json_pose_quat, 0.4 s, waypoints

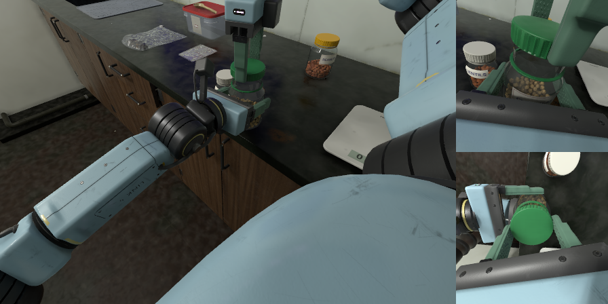R 341 -375 162, 0 -1 -100, 36 -93 1, 66. L 342 -385 87, 12 -97 -20, -99 -13 0, 78. Camera 77 -56 363, 48 -48 -74, -71 -71 0
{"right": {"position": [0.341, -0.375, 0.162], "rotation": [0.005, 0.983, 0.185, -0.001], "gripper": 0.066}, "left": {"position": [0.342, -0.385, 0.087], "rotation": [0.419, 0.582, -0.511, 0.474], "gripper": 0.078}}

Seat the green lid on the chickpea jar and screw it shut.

{"right": {"position": [0.341, -0.375, 0.153], "gripper": 0.057}, "left": {"position": [0.342, -0.385, 0.089], "rotation": [0.420, 0.582, -0.510, 0.474], "gripper": 0.068}}
